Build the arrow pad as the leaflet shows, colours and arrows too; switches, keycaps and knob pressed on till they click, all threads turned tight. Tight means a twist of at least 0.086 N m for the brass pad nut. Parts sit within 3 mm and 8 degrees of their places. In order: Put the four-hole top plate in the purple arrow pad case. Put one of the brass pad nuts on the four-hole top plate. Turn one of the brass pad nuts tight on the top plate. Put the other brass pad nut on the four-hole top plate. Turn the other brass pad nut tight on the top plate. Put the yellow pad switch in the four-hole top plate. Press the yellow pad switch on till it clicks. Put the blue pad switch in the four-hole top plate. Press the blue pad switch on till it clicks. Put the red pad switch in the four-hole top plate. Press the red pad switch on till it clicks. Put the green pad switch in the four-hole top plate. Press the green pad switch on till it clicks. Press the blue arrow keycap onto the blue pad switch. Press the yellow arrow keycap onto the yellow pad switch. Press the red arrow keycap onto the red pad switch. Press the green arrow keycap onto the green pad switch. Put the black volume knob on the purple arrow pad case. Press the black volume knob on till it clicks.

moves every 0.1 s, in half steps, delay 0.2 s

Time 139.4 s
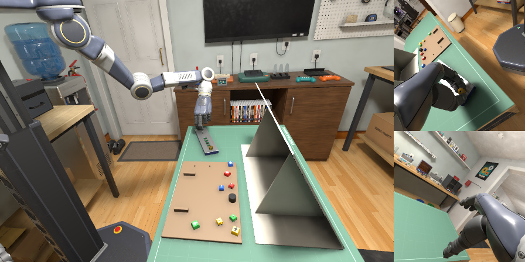C529 R442552278556577468567436462096t515488623i521606624m504606625r487607622l472604602e357486253 L496607454501600500530500595007t515464624i524442625m506441624r490458556l478458551e434554457

L498498501500510500500
hold
hold
Lt501492498i499506498m500502500r500499500
L498498501500498500500t500497499i500502499m500501500
L498498501500494500500t500501500i500499500m500499500r500501500
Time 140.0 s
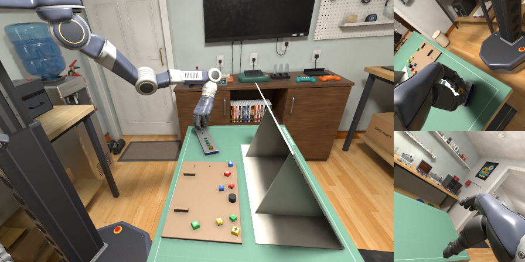C529 R442552278556577468567436462096t515488623i521606624m504606625r487607622l472604602e357486253 L496607454500600500549500587007t515464624i524442625m506441624r490458556l478458551e440549457

L497498499500486500500t500502500i500498500m500498500r500501500
L497498499500462500500t500503500i499497500m500497500e472518504
L497498499500434500500t500503500i500497500m500497500
L496500501502412499500m500499500
L496500501502398499500i500499500m500501500
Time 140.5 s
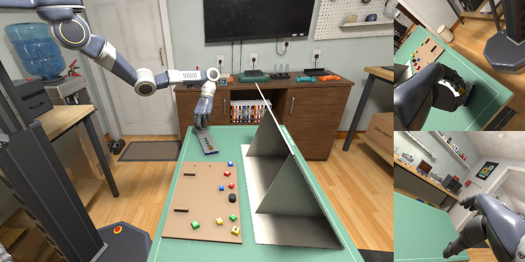C529 R442553278556577468567436462096t515488623i521606624m504606625r487607622l472604602e357486253 L496606454500600500535500594012t515466624i524439625m506439624r490458556l478458551e437551458

L494498499499392498500t500502500i500499500m500501500r500500503l500501503
L494498499499392498500t500502500m500499500r500501504
L496498498500394500500m501498501r500503504l501502506
L497498499500394500500r500501506
L497500499500394500500t500501501l500500503
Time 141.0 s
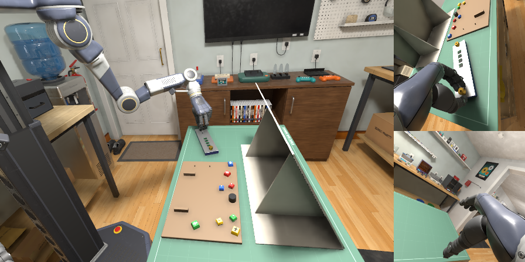C529 R442552278556577468567436462096t515488623i521606624m504606625r487607622l472604602e357486253 L495606454500600500445500584017t515469624i524436626m506438624r490459559l478459553e416566446

L496500498500394500500t500501500l500500502
L498500497500400500500r500500502l500500502
L499500496502408499500
L501500497503414501500
L501500497501414502500
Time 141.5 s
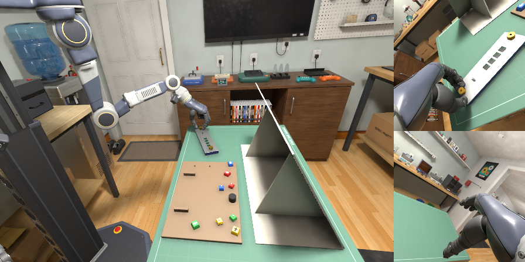C529 R442552277556577468567436462096t515488623i521606624m504606625r487607622l472604602e357486253 L495606454500600499400500500019t515470624i524436626m507436625r491460565l479461559e401573426

L502500496500414500500
L501500497500412500500
L502500499501408502500e552496535
L503500501501402502500
L501500502501396502500
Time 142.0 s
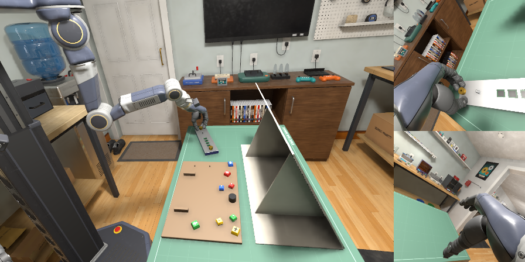C529 R442553277556577468567436462096t515488623i521606624m504606625r487607622l472604602e357486253 L495606453500600499432500427020t515471624i524436626m507436625r491460566l479461559e400573425

L502500499501402502500
L502498499501414502500
L500498500499446503500
L497498499498480501500
hold
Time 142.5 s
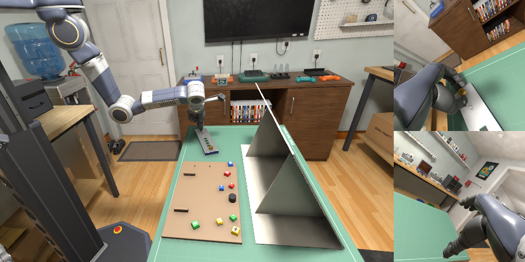C529 R442553278556577468567436462096t515488623i521606624m504606625r487607622l472604602e357486253 L496606453501600501515501401020t515471624i524436626m507436625r491460566l479461559e422568432

hold
Lt500498500i499503500m500503500
Lt500496500i499506500m500505500
Lm500505500
Lt500496501
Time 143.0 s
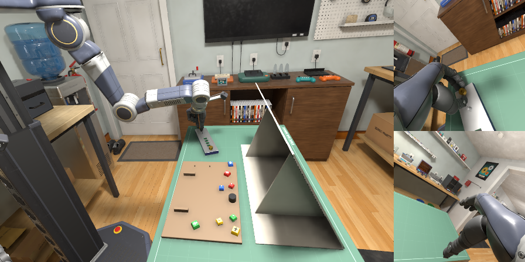C529 R442552278556577468567436462096t515488623i521606624m504606625r487607622l472604602e357486253 L495606453500600500524500403019t515470624i524437626m507437625r491460566l479461559e424567432

Lt500501500
Lt501497499i500504499m500503499
Lt501492497i499506498m499505498r500500497l500500498
L500500500500516500500t501489496i499507497m499506497l501500497
L498498501500538500500i499507497r500500497
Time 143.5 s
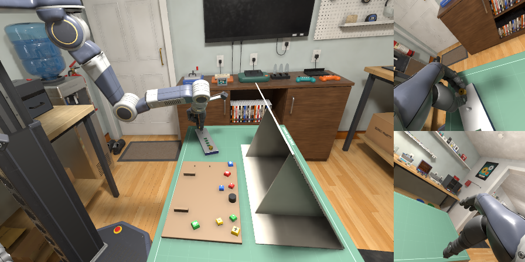C529 R442552278556577468567436462096t515488623i521606624m504606625r487607622l472604602e357486253 L495606453500600500523500403010t515466624i524441626m507441626r491460566l479461559e424567432

L497498499500564500500t501490497i499508498m500506498r500500497l501499498
L496498501500588500500m500505498l500500498
L496498501500600500500r499500497l500500498
L496500501500602500500i498508497r499500497l500500498
L496500501499598498500
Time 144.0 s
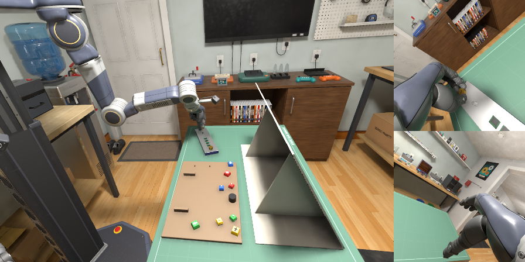C529 R442552278556577468567436462096t515488623i521606624m504606625r487607622l472604602e357486253 L495606453499600500469499405007t515465623i524442626m506443625r491460561l479460555e412571430

L497500502499594498500r500499498l500499498
L498498501499592498500
L498498501499590498500
L497500502499590498500t500490497r500499499l500499498
L498500504500596500500e529496541
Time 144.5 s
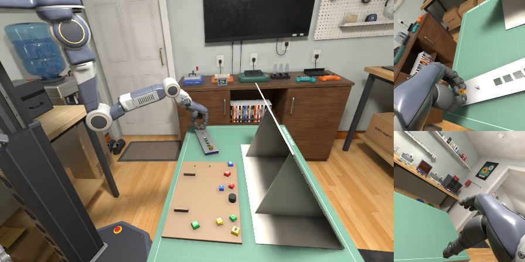C529 R442553277556577468567436462096t515488623i521606624m504606625r487607622l472604602e357486253 L495606453499600500406499465007t515465624i524442625m506444625r490459558l478459552e398573424

L499500503502602499500
L498498504499604498500r500499499
L501498504499604498500
L501500504500604500500
L501498504500604500500
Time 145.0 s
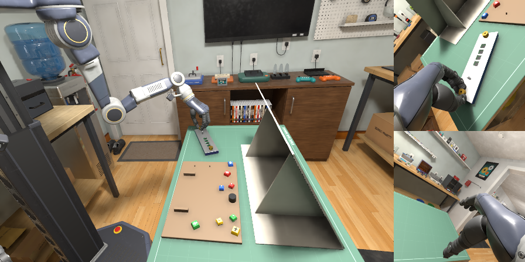C529 R442553277556577468567436462096t515488623i521606624m504606625r487607622l472604602e357486253 L495606454500600500416500554007t515465624i524443625m506444625r490458556l478458551e407571435

L499498503501604502500
L499500503501604502500
L499498503499602503500
L499498503498596501500
L499498503500576500500
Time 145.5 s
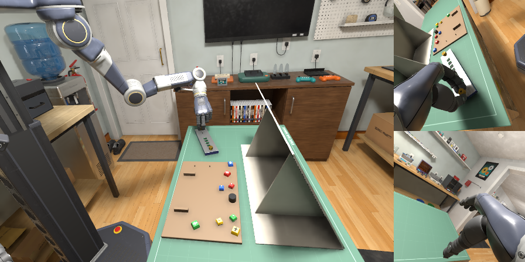C529 R442552278556577468567436462096t515488623i521606624m504606625r487607622l472604602e357486253 L495607454501600500498500600007t515465624i524442625m506443625r490458556l478458551e426560454

L498498501501552502500
L498498501501526502500
hold
hold
Lt501493498i499505498m500502499r500499500
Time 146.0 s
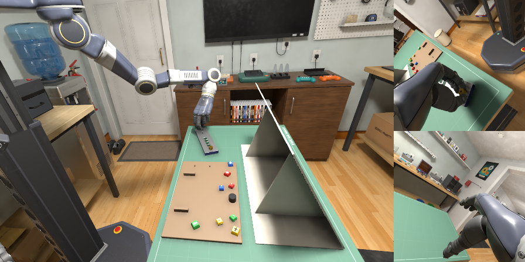C529 R442553278556577468567436462096t515488623i521606624m504606625r487607622l472604602e357486253 L496607454500600499547501588007t515465624i524442625m506443625r490458556l478458551e439549458

L498498501502498499500t500498500i500501500m500501500r500499500
L498498501502494499500t500501500i500499500m500499500r500501500
L498498501500486500500t500503500i500498500m500498500r500501500
L497500502500462500500t500504500i500497500m500497500e473518506
L497500502500436500500i500497500m500497500
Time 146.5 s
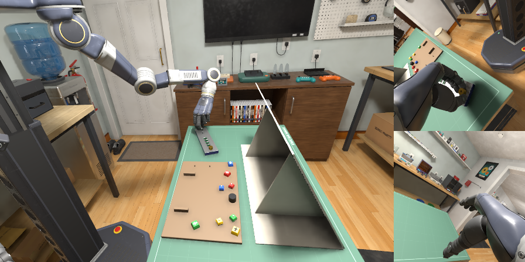C529 R442552278556577468567436462096t515488623i521606624m504606625r487607622l472604602e357486253 L496606454500600500544500590010t514466624i525440626m506441625r490458556l478458551e439550458

L496498501500414500500t500501500
L494498499500400500500
L494498499499396498500
L496498498500394500500i500498500m500499500r500500501l500500501
L496500498500394500500t500501500r500500503l500502504
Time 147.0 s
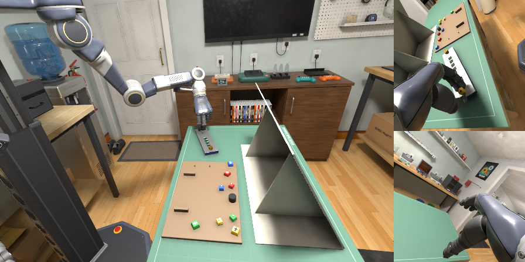C529 R442552278556577468567436462096t515488623i521606624m504606625r487607622l472604602e357486253 L495606454500600500473500596016t514469624i525437626m506438625r490458556l478458551e425560454

L496500498500396500500i499499500m500498500r500501504l500501503
L497500499500396500500t501502501r500501507l501502505
L499498498502396499500m501499500l501500503
L498498497502400499500r500500504l500500503
L499500496500406500500l500500502
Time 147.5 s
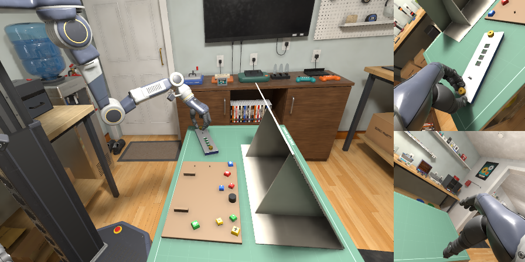C529 R442552278556577468567436462096t515488623i521606624m504606625r487607622l472604602e357486253 L495607454500600500404500529019t515470624i524436626m506436625r491459562l478460556e406571433

L501500497501410502500r500500502
L501500497501412502500l500500501
L501500497502412499500l500500501
L502502496500412500500
L503500498501408502500l501501501e553494537
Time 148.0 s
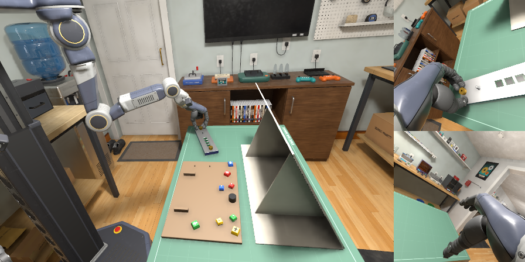C529 R442553277556577468567436462096t515488623i521606624m504606625r487607622l472604602e357486253 L495606454500600499416499445020t515471625i524436626m507436625r491459566l478460558e398573424

L502500499501402502500
L501500502501398502500
L503500501501406502500
L500498500499422503500
L499498498499454503500
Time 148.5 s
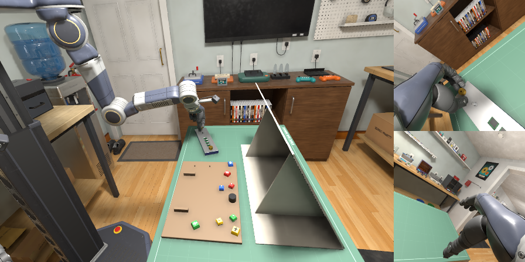C529 R442553277556577468567436462096t515488623i521606624m504606625r487607622l472604602e357486253 L495606453501600500491500400020t515471625i524436626m507436625r491459566l479461559e412571431

hold
hold
hold
Lt500494500i500506500m500504500
Lm500505500
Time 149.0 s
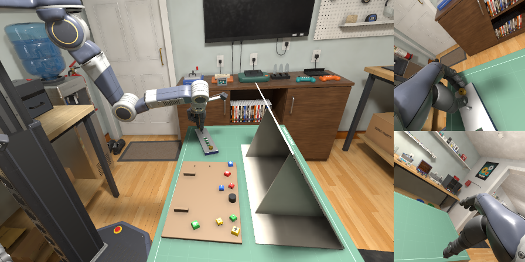C529 R442552278556577468567436462096t515488623i521606624m504606625r487607622l472604602e357486253 L495606453500600500519500402020t515471625i524436626m507436625r491459566l479461559e423568432

Lt500494500i500506500m500505500
Lt500497499i500503499m500501499
Lt501489496i499507497m499505497r500500498l500499499
Lt502481492i498510496m499508496r499500497l500500497
L498498501500504500500
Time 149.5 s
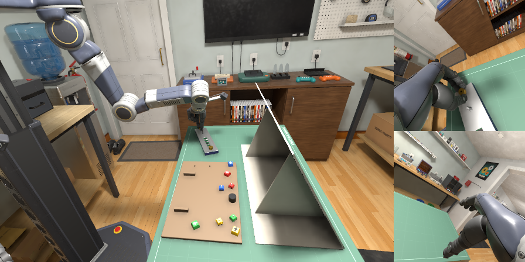C529 R442552278556577468567436462096t515488623i521606624m504606625r487607622l472604602e357486253 L495606453499600500519500402010t515465625i524441626m507440625r491459566l479461559e423568432

L498498501500522500500t501485495r500500497l501500497
L497498502499546498500t501485495r500500497
L494498502499576498500l501499498
L494498502500598500500t501484494r500500497l500500498
L496498501500602500500t501482493i498511496m500507497l500500498
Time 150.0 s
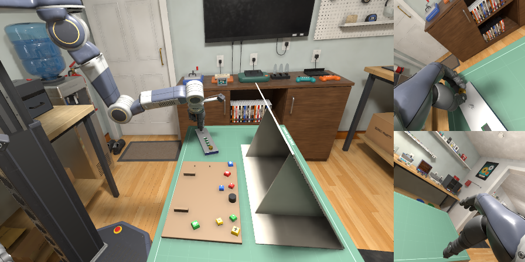C529 R442553278556577468567436462096t515488623i521606624m504606625r487607622l472604602e357486253 L496607453500600499494499400007t515463624i524441625m506442624r490460561l479461555e418569432

L497498502500598500500t502479492i497513496m500508497r500499497l500500498
L497498502501594497500t502478491i497513495m500509496r500499497l500499498
L498498504501590497500t502479491
L499498503499590498500t502481492i498512495m500508496r500499498l500499499
L499498503499590498500t502482493m500507497l500499499
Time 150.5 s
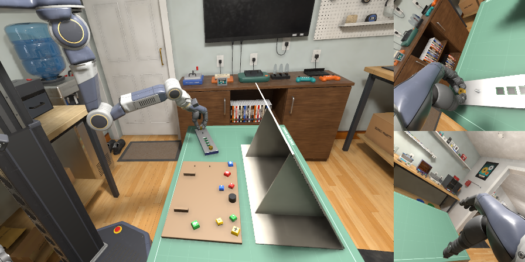C529 R442552278556577468567436462096t515488623i521606624m504606625r487607622l472604602e357486253 L495607453499600500417499444006t515463624i524442626m506442624r490459557l479460552e399572425

L499498503499592498500i498511496r499499499
L499498503500598500500i497510496r499499499e537496552
L499498503500606500500
L498500504500610500500t502483493
L499498503499610498500
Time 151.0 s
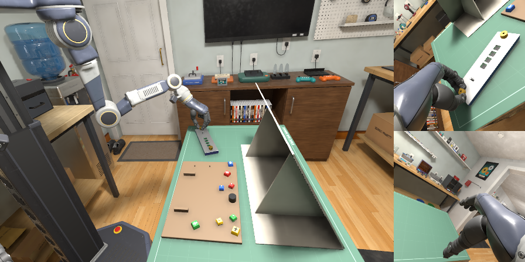C529 R442553278556577468567436462096t515488623i521606624m504606625r487607622l472604602e357486253 L495607454499600501404499529006t515463624i524442625m507442625r490458556l478459551e403572430

L499498503499610498500
L500498500500610500500t502481493i498512496e576446582
L500498500501610502500t501480492i498513495m499508497
L498498501499608503500i497514495
L497498499498592501500t499481492m500506497
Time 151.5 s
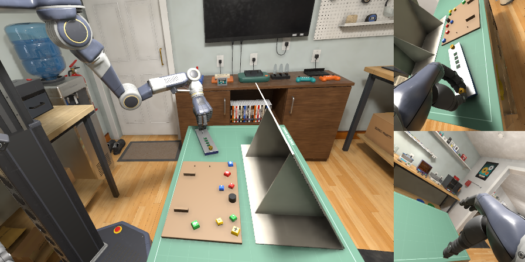C529 R442552278556577468567436462096t515488623i521606624m504606625r487607622l472604602e357486253 L496607454501600501476499597007t518463624i524441626m506442624r490457556l478459551e420563451

L499498498500568500500t497482493
L497496499500540500500t496483493i497513495m501503498
Lt498484494m500502499
Lt498485495m500501500
Li497516494
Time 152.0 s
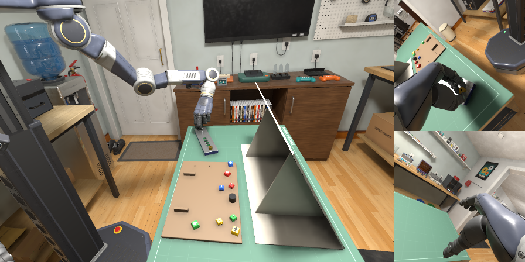C529 R442553278556577468567436462096t515488623i521606624m504606625r487607622l472604602e357486253 L496607454500600500539500592005t517462623i524439626m506445623r490457556l478459551e437550459

hold
Lt497487495i498513495
Lt497488495m501501499
L499498498t497489496i497512496m501500500
Li497514495
Lt498488495
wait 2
L494498499t498493498i497508498
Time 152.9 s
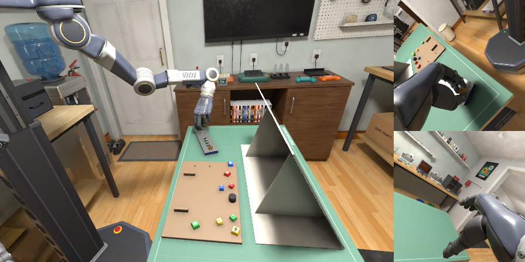C529 R442552278556577468567436462096t515488623i521606624m504606625r487607622l472604602e357486253 L496606454500600500538500592006t516462624i526439626m506444624r490457556l478459551e438550459

L491496501500498500500t500499500i499501500
L491496501500496500500t500501500i500499500m500499500
L494498502500488500500t500502500i501497500m500498500
L496498501500468500500t500503500i501496500m500497500
L496498501502446499500t500504500i500496500m500495500r500501501l500501501
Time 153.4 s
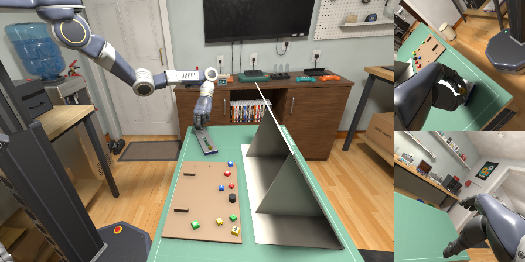C529 R442553278556577468567436462096t515488623i521606624m504606625r487607622l472604602e357486253 L495606454500600500536500593010t516465624i525438626m506442625r490457556l478459551e436551459

L496500501502426499500t500504500i499498499m500494500r501503503l501502503
L497500499499412498500t499503500i498500499m500496500r500502506l500501504
L497498499499408498500r500501504l500501503
L497498499500410500500i499501500r500500503l501501505
L497498499500420500500t500501500r500499504e443536449
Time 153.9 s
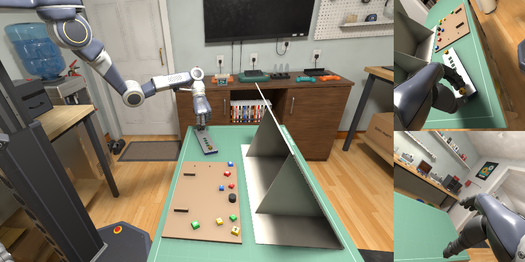C529 R442552278556577468567436462096t515488623i521606624m504606625r487607622l472604602e357486253 L495606454500600500473500596019t515469624i524435625m506436625r490460560l478460554e424561454

L497498499500434500500l501500504
L497498499500462500500r500500502
Lr500500502
hold
L498500501500500500500r500500501
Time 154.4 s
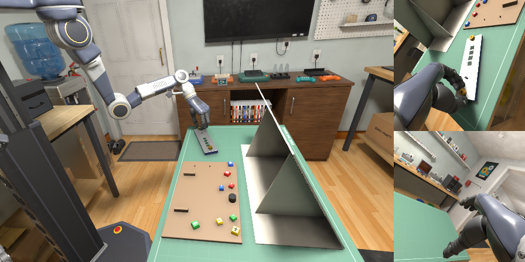C529 R442552277556577468567436462096t515488623i521606624m504606625r487607622l472604602e357486253 L494606454500600500426500567020t515470624i524436625m506436625r490460565l479461559e411569441

hold
Lt500497500i500504500m500503500
Lt500496500i500505500m500504500
Li500505500
Lt500496501i500505500m500504501
Li500501500m500504501
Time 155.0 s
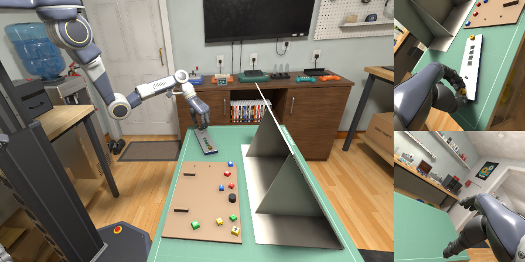C529 R442552278556577468567436462096t515488623i521606624m504606625r487607622l472604602e357486253 L494606454500600500425500567015t515468624i524439626m506438625r490460566l479461560e410569441

Lt500499500i500502499m500499500
Lt501491496i499506497m500503497r500500499l500500499
Lt501486495i498509497m500505497r500500497l500500497
L498498501500502500500t501491497i499506499m500503499l501500497
L497498499500516500500t502489496i498508498m500504499r500500497
L497498499500534500500t502486495i498510497m499505498r500500497l501499497
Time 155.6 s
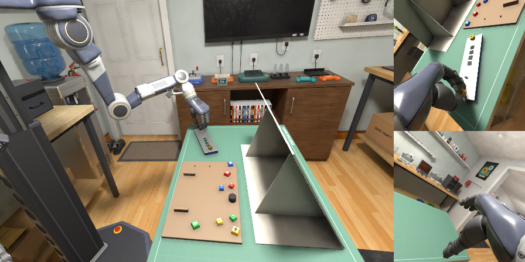C529 R442553278556577468567436462096t515488623i521606624m504606625r487607622l472604602e357486253 L494606454500600500426500567009t515465624i524441625m506442624r490460565l479461558e410569441

L498500501500556500500t502485494i498510496
L498498501500574500500r500500497l500500498
L500498500499580498500t502484494i498510496m500505497r500499497l500500498
L500498500499578498500t500486495m500504498l500500498
L500496500500564500500t498487495r500499498l500499498
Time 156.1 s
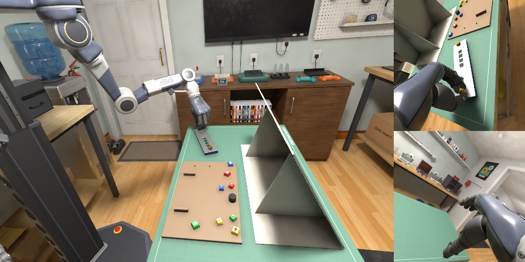C529 R442552278556577468567436462096t515488623i521606624m504606625r487607622l472604602e357486253 L494606454500600501457499590006t517463623i524442625m505443624r490460560l479460554e418565449

L500496500500544500500t496487495i498511496m501502499r500499498
L497496499500522500500t495485494i497513495m501503499l500499499
L496498501500508500500t495482493i497514495r499499499l500499499
Lt495480492i497516494m500504498r499499499
Lt494480492
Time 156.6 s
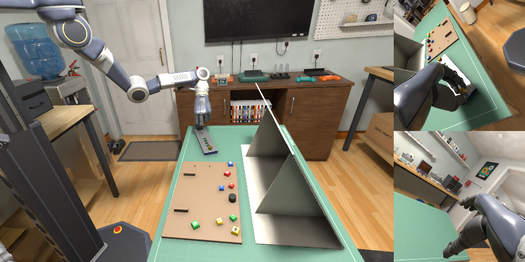C529 R442553278556577468567436462096t515488623i521606624m504606625r487607622l472604602e357486253 L495606454500600500506500600006t520463623i524440626m506445623r490458557l479459552e429557457

L497498499
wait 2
Lt493480491
hold
L497498499500510500500
L499498498500520500500t492480491
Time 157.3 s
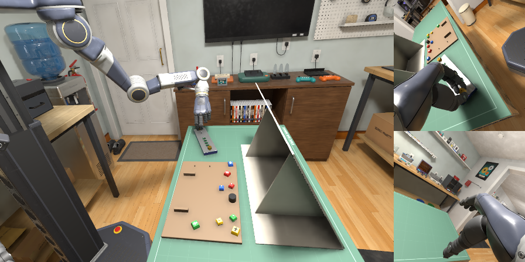C529 R442552278556577468567436462096t515488623i521606624m504606625r487607622l472604602e357486253 L495606454500600500507500600005t520463623i525441626m506444623r490457556l478458551e429557457

L499498498500526500500
L499498498500526500500
L497498499500516500500
Lt491481491
hold
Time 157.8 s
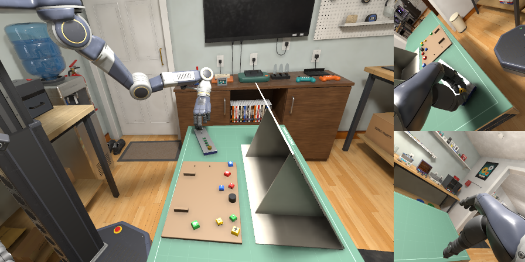C529 R442552278556577468567436462096t515488623i521606624m504606625r487607622l472604602e357486253 L495606454500600499523501597005t519463623i525441626m505444623r490457556l478458551e433554458

hold
L497498499503512501500
L497498499503524501500
L498496501500526500500t503483494i496518493m500503499
L499498503500524500500t511485495i497513495m500507497
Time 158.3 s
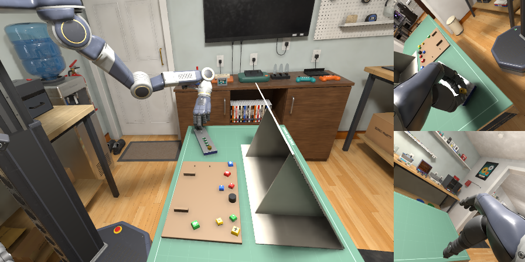C529 R442552278556577468567436462096t515488623i521606624m504606625r487607622l472604602e357486253 L495606454500600500528500596003t508461622i525441626m506446623r490457556l478458551e434553458

L499500503500514500500t510488496
Lt508490496i499503499
L498500504t507493498i499502500m499508497
Lt507495499i500501500m499507498
Lt507498500i500500501m499506498
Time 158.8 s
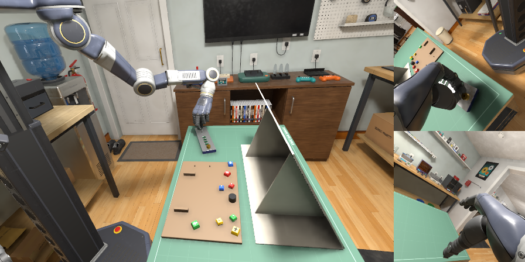C529 R442553277556577468567436462096t515488623i521606624m504606625r487607622l472604602e357486253 L495606454500600500544500590000t509452620i522451623m507443624r490457556l478458551e438551458

L496496505500500500500t506501501m499505498
L496490505t506503502i501499501m500504499e498494508
L498480504t505504502i501498500m500503499
L498476504t505504502i501495501m500502500r500500502l501501502
L497478502t503508503i501493502m500499501r500502507l501502506
L497484499t501506502i500495501m500498501
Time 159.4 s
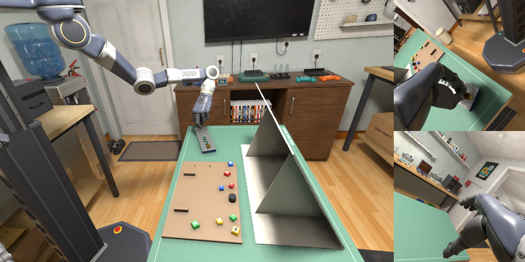C529 R442552278556577468567436462096t515488623i521606624m504606625r487607622l472604602e357486253 L495603454500600500544500590000t513457622i523449624m506445625r490457556l478458551e437550459

hold
Lr500500502l500500502
Lr500500502l500500502
Lr500500502
Lt500505500i500496500m500496500r500500502
Lt500508500i500492500m500492500l500500501
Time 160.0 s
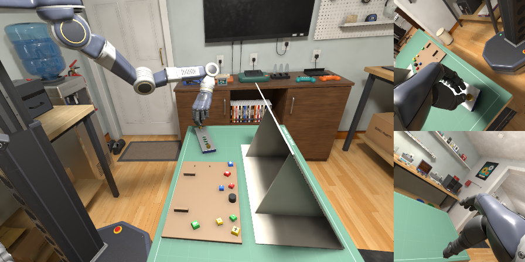C529 R442552278556577468567436462096t515488623i521606624m504606625r487607622l472604602e357486253 L495601454500600500544500590005t515463624i523443625m506443626r490459564l479461558e437550460

hold
hold
hold
hold
hold
hold
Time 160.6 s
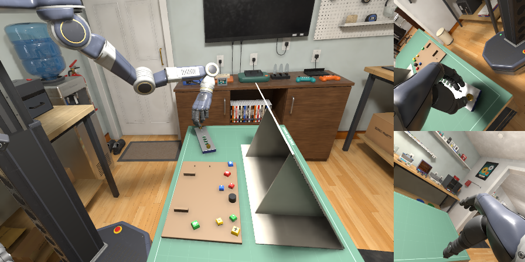C529 R442552278556577468567436462096t515488623i521606624m504606625r487607622l472604602e357486253 L495601454500600500544500590021t515471624i523435625m506435626r490459566l478461559e437550460

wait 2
L497496499500496500500
L498496501500490500500
L498498504500470500500
L498498504502450499500
L496498505502432499500
L497500507500420500500
L497502507500414500500
